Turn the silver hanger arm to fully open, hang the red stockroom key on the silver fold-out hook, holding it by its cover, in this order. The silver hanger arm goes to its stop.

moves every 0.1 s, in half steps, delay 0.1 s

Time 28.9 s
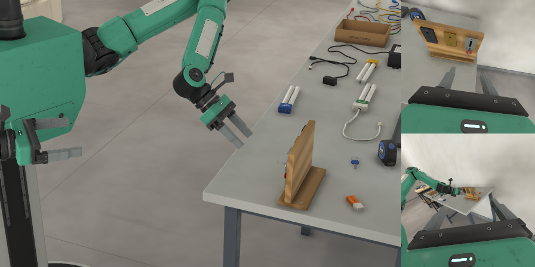C527 R429664575592507539538513408110e343746564 L531701641571565471462500407060e507623738

hold
hold
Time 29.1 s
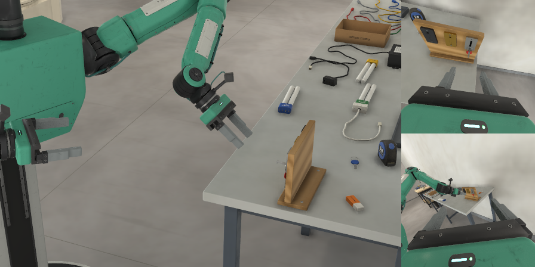C527 R429664575592507539538513408110e343746564 L531701641571565471462500407060e507623738

hold
hold
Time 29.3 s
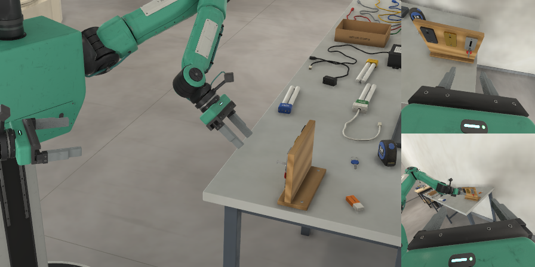C527 R429664575592507539538513408110e343746564 L531701641571565471462500407060e507623738

hold
hold
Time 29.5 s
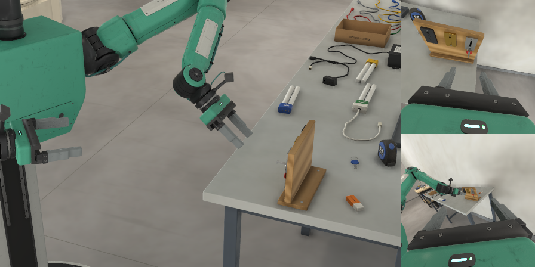C527 R429664575592507539538513408110e343746564 L531701641571565471462500407060e507623738

done
